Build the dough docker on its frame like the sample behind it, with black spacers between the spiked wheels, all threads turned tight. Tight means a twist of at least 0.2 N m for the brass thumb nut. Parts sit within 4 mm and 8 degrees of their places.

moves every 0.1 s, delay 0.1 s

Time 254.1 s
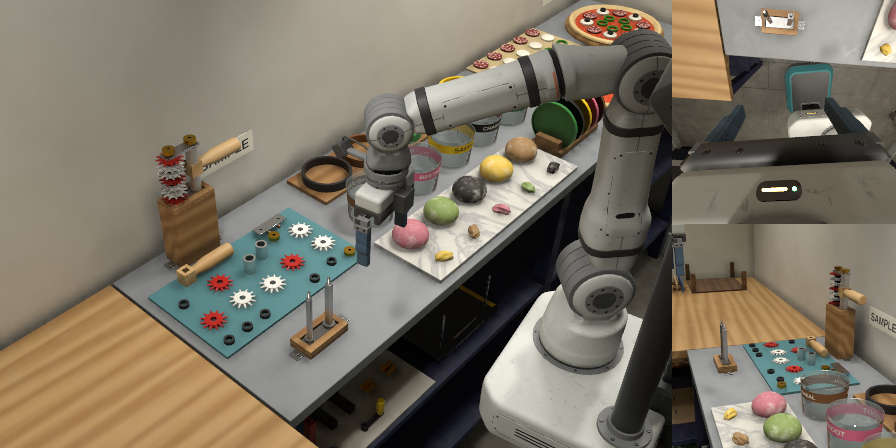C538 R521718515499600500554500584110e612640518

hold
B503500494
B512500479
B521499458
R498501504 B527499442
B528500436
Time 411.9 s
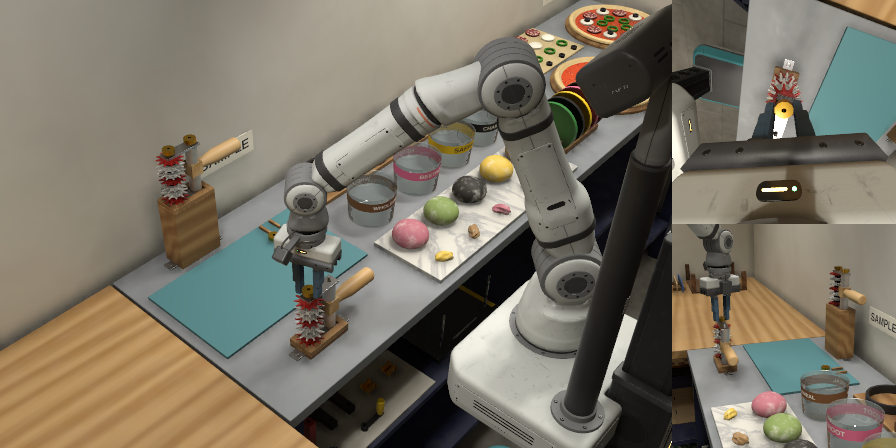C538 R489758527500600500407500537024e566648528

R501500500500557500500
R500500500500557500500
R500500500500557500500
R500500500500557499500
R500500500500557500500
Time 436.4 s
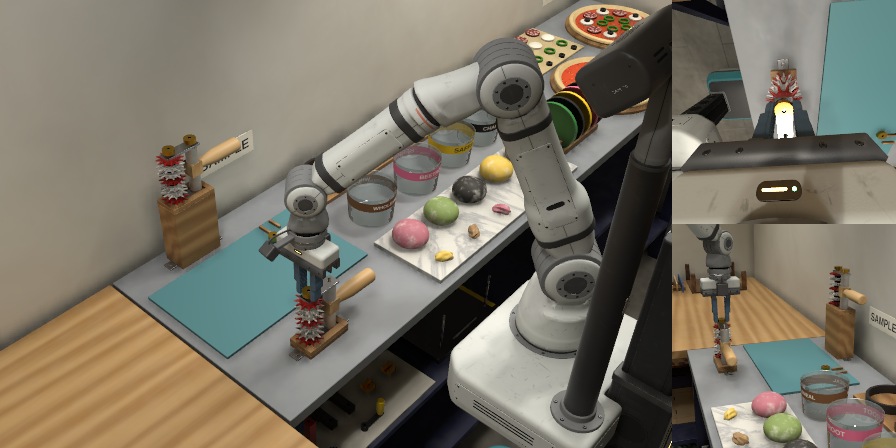C538 R489759527499600500431500572023e565648528

R501500500500555499500
R500500500500555499500
R500500500500556499500
R500500500501556499500
R500500500501555499500
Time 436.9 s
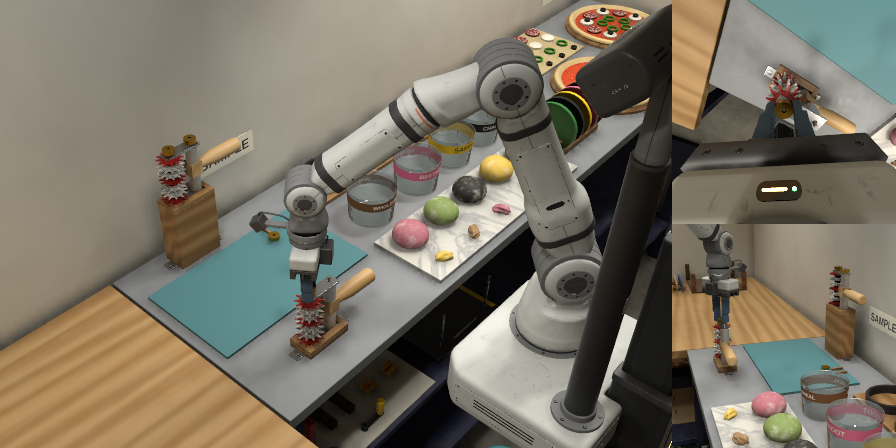C538 R489759527500600500511500599023e565648528

R500500500501555500500
R501500500500552500500
R500500500500534500500
hold
hold
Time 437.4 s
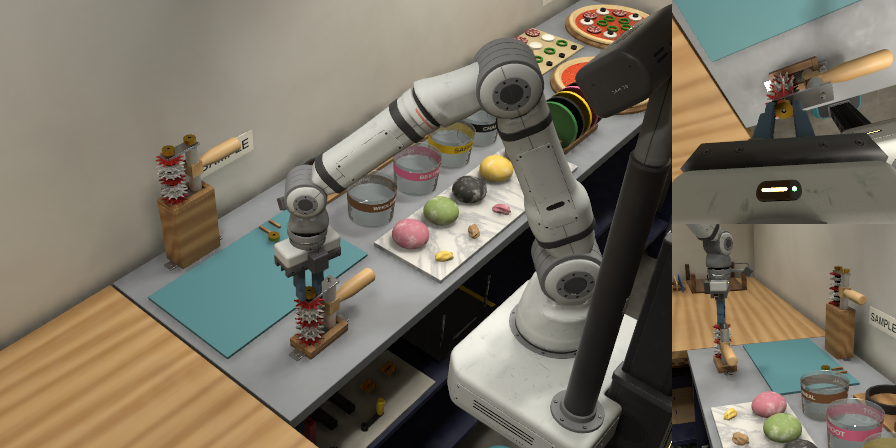C538 R489759527499600500584501555023e565648528

hold
R500500500500513499500
R500499500500526499500
R500499500500532500500
R501499500501532500500
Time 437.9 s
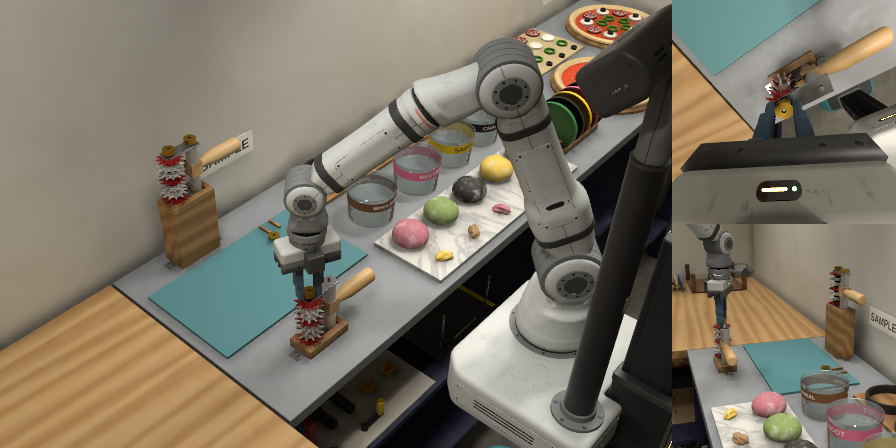C538 R489759527500600499594500534023e565648528

R501499500501532499500
R501499500500533499500
R500499500500533499500
R500500500500488500500
hold
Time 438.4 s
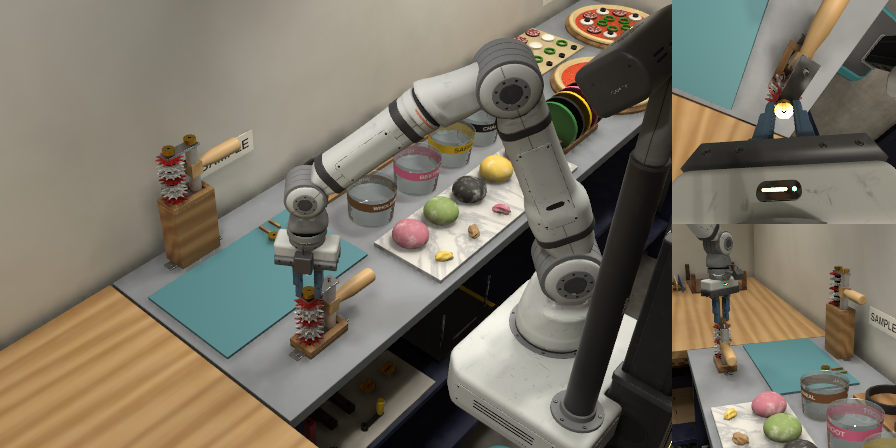C538 R489759527500600500598500482024e565648528

hold
hold
hold
R500499500500514500500
R500499500500526500500
R501499500500522500500
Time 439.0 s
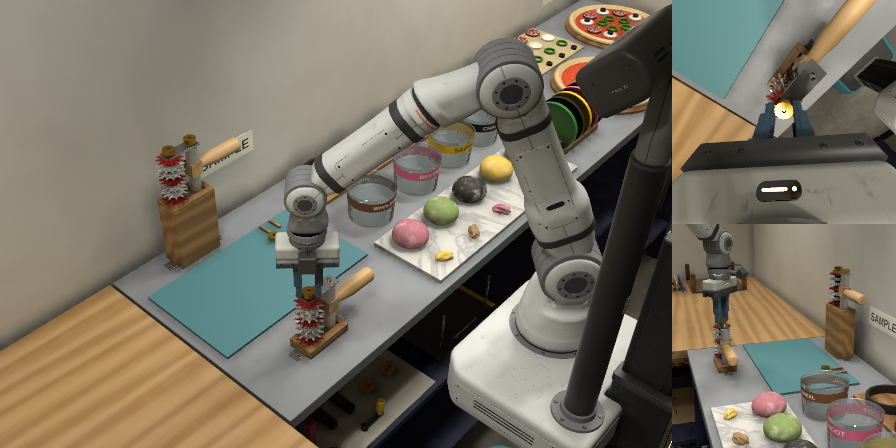C538 R489759527499600500600501499023e565648528

R501499500500510500500
hold
hold
R500499500500502500510
hold
hold
